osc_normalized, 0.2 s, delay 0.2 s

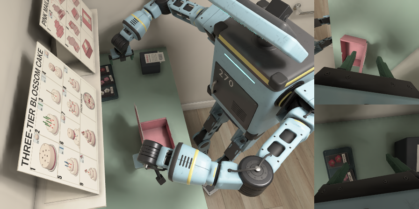R 340 -612 90, -7 -33 -94, -98 20 0, 110. L 530 69 234, -7 -25 -97, 96 -27 0, 60. Base. Camera 687 413 1184, -28 -49 -83, -87 50 0

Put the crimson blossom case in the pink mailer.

[0.204, -0.081, -0.078, 0.000, -0.004, -0.017, -1.00, 0.000, 0.000, 0.000, 0.000, 0.000, 0.000, -0.10, 0.000, 0.000, 0.000]
